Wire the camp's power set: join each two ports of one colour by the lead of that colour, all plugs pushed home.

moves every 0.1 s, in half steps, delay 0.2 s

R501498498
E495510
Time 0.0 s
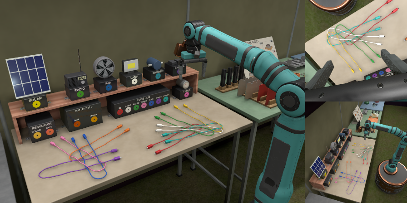C527 R551627568500600500404500470110

E482536
E465569
E451597
E446608
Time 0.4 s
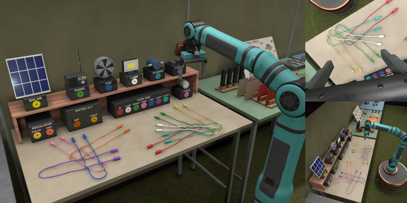C527 R551627568500600500404500470110

E451599
E466569
hold
hold
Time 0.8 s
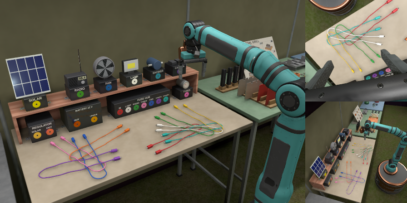C527 R551627568500600500404500470110

hold
hold
hold
hold
R503496497504498501460
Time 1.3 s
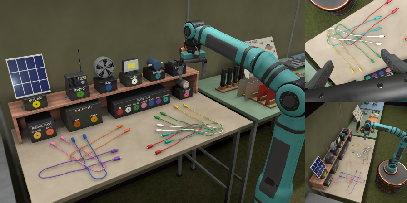C527 R551627568500600500404500470110

R506494495510498503460
R509488490521496507460
R512484489531494510460
R513480485537490514477
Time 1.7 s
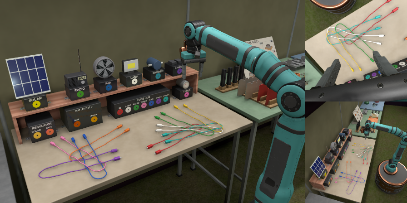C527 R551627567499600505405500469057

R514480484541490516500
R514480484543490517500
R514478484543490518500
R515478484542490518500
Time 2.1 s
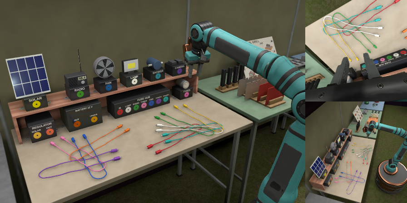C527 R553624565490596527407500464034

R515478484543490517500
R516480483542490518500
R514478482542488518500
R515478482541488521500
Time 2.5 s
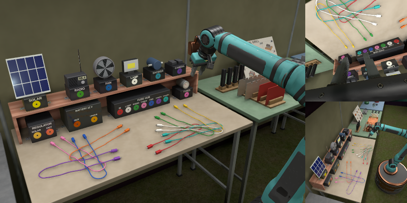C527 R556620563478585548409500459034

R515478483541488521500
R515480483540490522500
R514480482540490523500
R514480483539490521500
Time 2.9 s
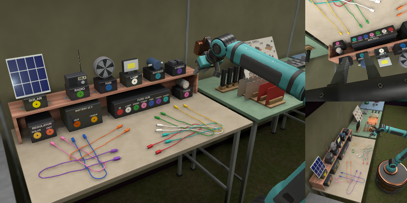C527 R558617560465568564412500453034

R513482484537490520500
R511486485528494516500
R506490490521496512500
R503494495
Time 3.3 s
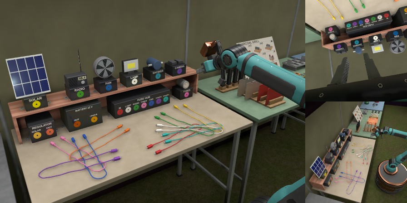C527 R561614557454547575415500448034

R501496498505498503500
hold
hold
hold
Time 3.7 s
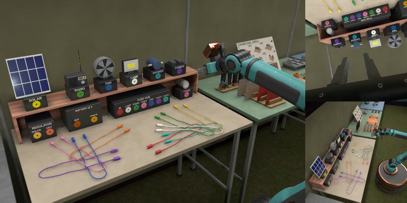C527 R561614557452543576415500447034

hold
B500507500
B500518500
B500532500
B500543500
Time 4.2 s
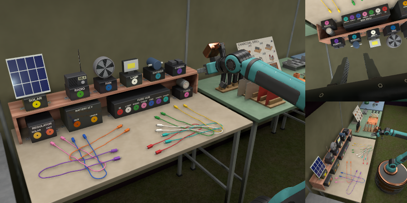C527 R557614556452543576415500447034

B500553500
B500559500
B500563501
B501564501
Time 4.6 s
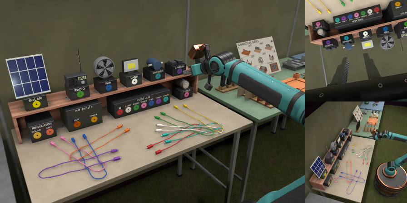C527 R534614549452544576415500447034

B501562500
B500557500
B500549500
B500539500
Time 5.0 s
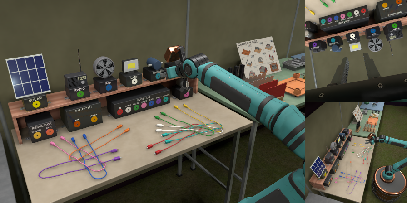C527 R512614542452544576415500447034

B500527500
B500514500
hold
hold
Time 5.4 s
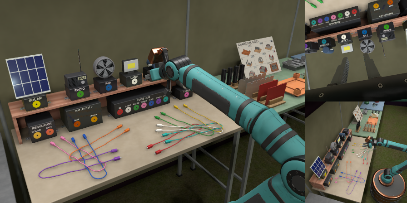C527 R500614538452544576415500447034

hold
hold
R500500500
R503510507498496499500
R508524514497490498500
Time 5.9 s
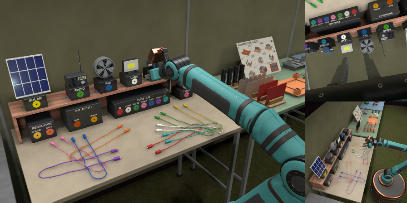C527 R500614538452544576415500447034

R513548527495482497500
R519564537493476496500
R526578547493470493500
R529590555492466491500
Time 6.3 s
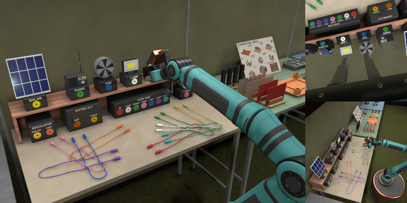C527 R502620542447547571420500440034

R531598560492462491500
R532602562491460492500
R535608564490458490500
R536610566492456488500
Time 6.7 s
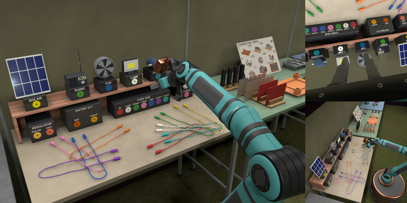C527 R507635550437552558432500426034

R538612566493456488500
R537612567494456487500
R537612564493458488500
R534614564493458486500
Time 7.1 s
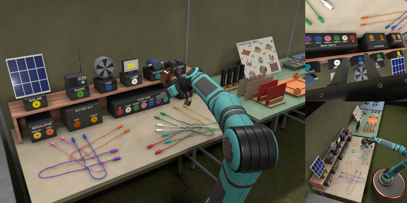C527 R513656563428560536456500410034

R531616559495460487500
R522616552498464488500
R511606540497472490500
R500582527498482492500
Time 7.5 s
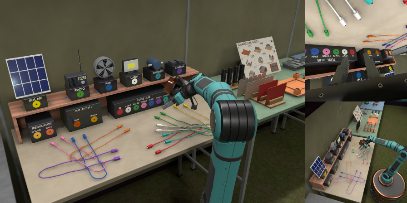C527 R518673573426565518476500403034

R494554513
hold
hold
hold
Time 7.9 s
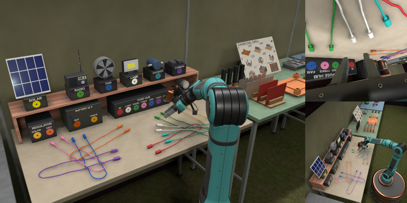C527 R519687578427568510486500401034

hold
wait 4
R494504499
R486514500
R474532502500500502500
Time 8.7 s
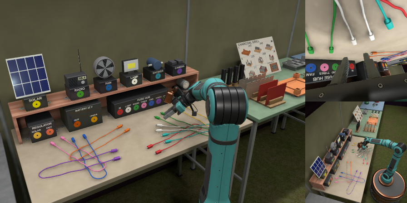C527 R518688578428568510486500401034

R466546503
R466554503501498504500
R472552502
R484544500
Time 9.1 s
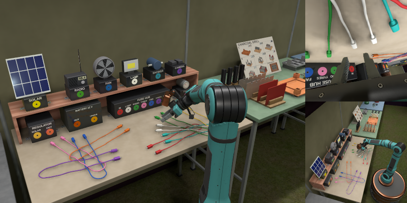C527 R513695579427568510486500401034

R492534499
R498518498
hold
hold
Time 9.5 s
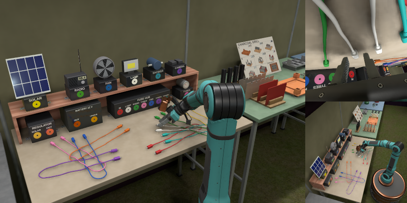C527 R511702579426567510487500401034

R500498498502500500466
hold
hold
hold
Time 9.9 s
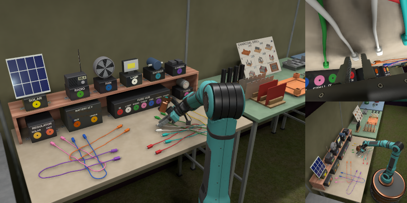C527 R511702579426567510487501401012

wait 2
R500484500
R500468500500502500500
R494440501500506500500
R486420504500512500500
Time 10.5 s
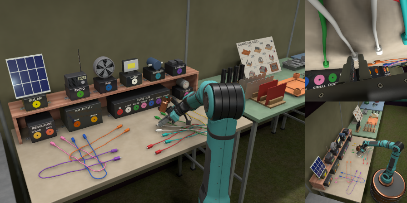C527 R511699579426567510486500401012

R469418509500522500500
R454432514500532500500
R443452519500540500500
R437468522500546500500
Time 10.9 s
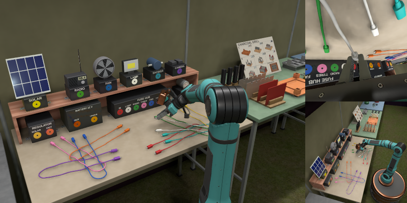C527 R507688580428567518476500403012

R438480522502548499500
R437490520503548501500
R437500521503548501500
R437508522500548500500
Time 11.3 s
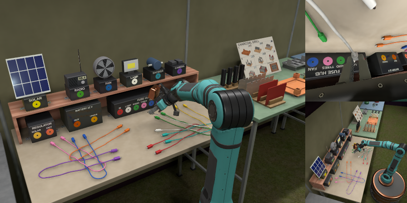C527 R496684584436568536451500413012

R436512523500548500500
R435518524500546500500
R436520530503542500500
R435524537503538500500
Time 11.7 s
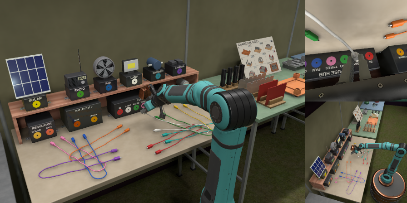C527 R485686589449568552429500430012

R437524548502530501500
R440526557502520501500
R451522556500512503500
R464518546
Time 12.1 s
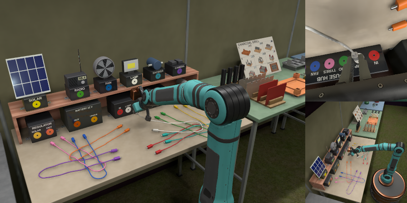C527 R473691598460568562416501445012

R481510529
R493502515
hold
hold
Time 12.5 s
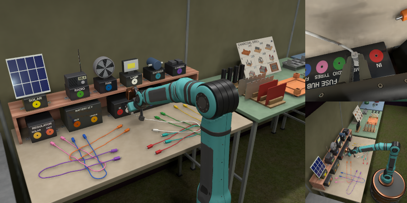C527 R470694603460567562416500446012

R501498498
hold
R500498500
R495498508
R492500516501500498500
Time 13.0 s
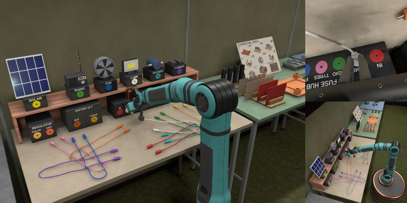C527 R470694603460567562416500446012

R490500520
R487498520
R487496520
R486498522502500501500
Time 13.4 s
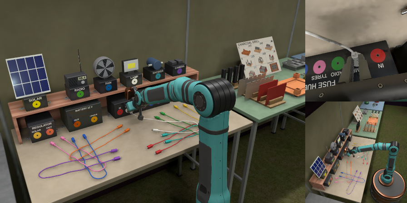C527 R468694606461568562416501446012

R485500524505500503500
R484502525507500504500
R486502522
R486502522507500504500
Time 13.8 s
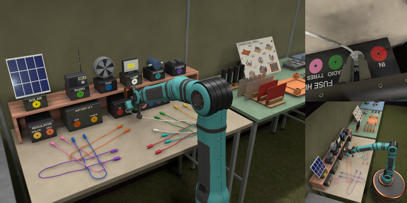C527 R466694608461567563416501446012

hold
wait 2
R491500514505500503500
R497500505502500501500
R500498500
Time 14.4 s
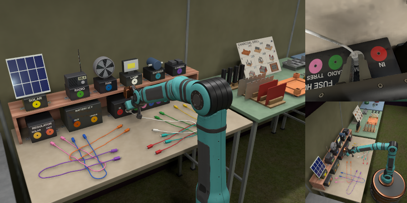C527 R466694608461568563416501446012

R502498497500500500500
hold
hold
hold
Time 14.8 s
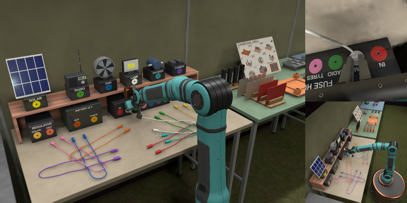C527 R466694608461568562416501446012

R502498497500500500516
hold
hold
R501496498
R502496497
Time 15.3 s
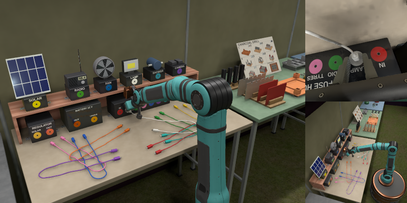C527 R467694608461568562416501446028

R506488490
R516480479
R531464463
R548454455500498500506
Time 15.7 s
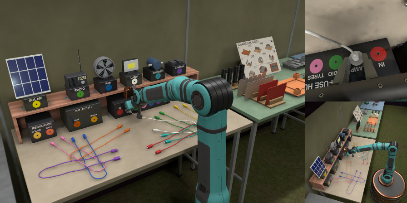C527 R467693607461568562416501446028

R570446457500494500500
R589446469500490500500
R606452488500486500500
R618460504498482499500
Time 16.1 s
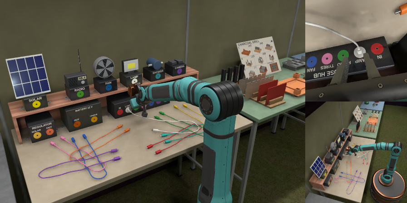C527 R478685600459568561417501444034

R623470516498480499500
R627478520500480500500
R629490521500480500500
R628502522500480500500
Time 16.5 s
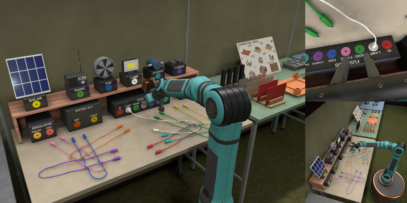C527 R498679602453568556424500435034

R618522525499480499500
R598538527500482500500
R565546523501488499500
R531542515501494499500
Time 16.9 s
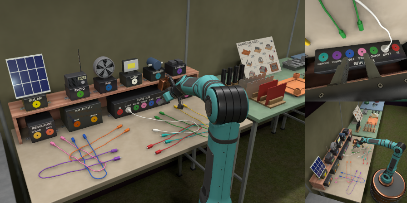C527 R520683607446568549433500426034

R507526507
hold
R500502500
hold
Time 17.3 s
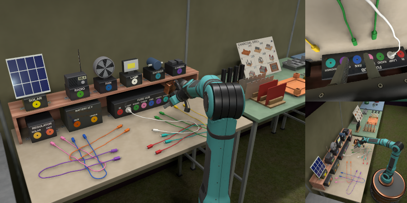C527 R522688608445568549434501425034

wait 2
R494504502
R487512509500498500500
R475528520500498503500
R466544528
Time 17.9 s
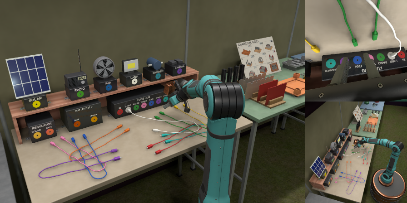C527 R521689609446568549434501425034

R466554527
R472554522501498502500
R482544513
R491532505
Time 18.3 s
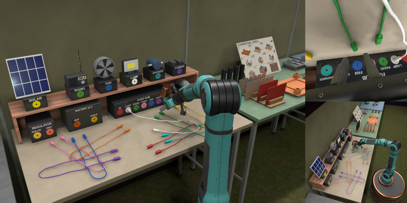C527 R516698614444567548435500424034

R497518500
hold
hold
R499498498500500500466
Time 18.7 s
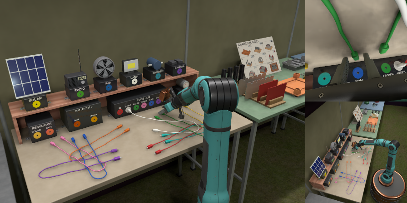C527 R515702615444567548435500424034

hold
hold
hold
hold
